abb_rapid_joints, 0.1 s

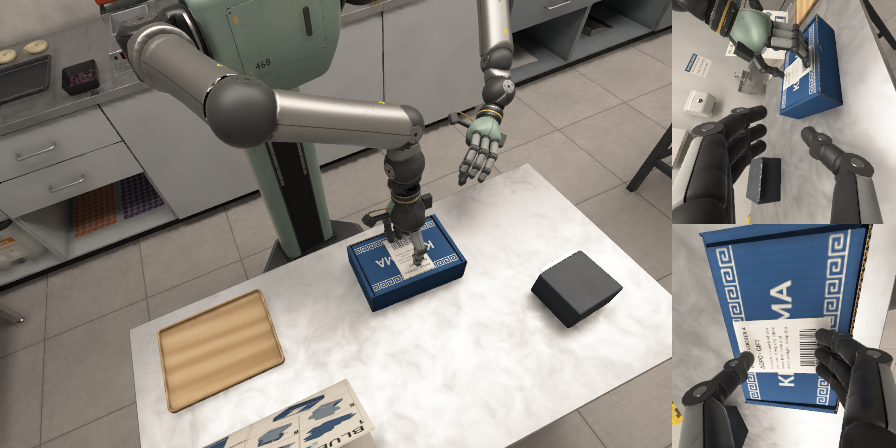R joints 98 -3 -118 88 -64 0 12, 510 51 95, 16 -4 -99, -97 18 -16, 69, tips 0 -44 145, 23 43 147, 0 43 147, -23 45 146. L joints 69 87 -115 114 8 26 78, 462 262 154, 49 -80 -34, -48 8 -87, 39, tips 0 29 145, 23 -28 147, 0 -28 147, -23 -28 147. Torso joints 832. Base. Camera 896 -281 867, -56 24 -80, 52 85 -11
T_ROB_R: MoveAbsJ [98.0,-3.4,-118.2,87.9,-64.0,-0.1,11.8], vmax, fine, tool0;
T_ROB_R: g_MoveTo 69.1;
T_ROB_R: Set_thumb [0.0,-43.9,145.5];
T_ROB_R: Set_index [23.0,43.1,146.7];
T_ROB_R: Set_middle [0.0,42.9,146.5];
T_ROB_R: Set_ring [-23.0,44.9,146.0];
T_ROB_L: MoveAbsJ [69.0,87.1,-115.0,114.4,8.4,26.4,77.9], vmax, fine, tool0;
T_ROB_L: g_MoveTo 38.8;
T_ROB_L: Set_thumb [0.0,28.8,145.3];
T_ROB_L: Set_index [23.0,-27.5,146.8];
T_ROB_L: Set_middle [0.0,-27.6,146.8];
T_ROB_L: Set_ring [-23.0,-27.7,147.0];
Set_torso [832.0];
Set_base [0.0,0.0,0.0];

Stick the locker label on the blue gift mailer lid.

T_ROB_R: MoveAbsJ [97.5,-3.8,-118.7,88.4,-63.8,-1.2,12.4], vmax, fine, tool0;
T_ROB_R: g_MoveTo 76.3;
T_ROB_R: Set_thumb [0.0,-43.9,145.4];
T_ROB_R: Set_index [23.0,49.4,147.1];
T_ROB_R: Set_middle [0.0,50.4,146.7];
T_ROB_R: Set_ring [-23.0,47.9,147.0];
T_ROB_L: g_MoveTo 38.6;
T_ROB_L: Set_thumb [0.0,29.0,145.3];
T_ROB_L: Set_index [23.0,-27.2,146.8];
T_ROB_L: Set_middle [0.0,-27.3,146.7];
T_ROB_L: Set_ring [-23.0,-27.9,147.0];
Set_base [0.0,0.1,0.0];
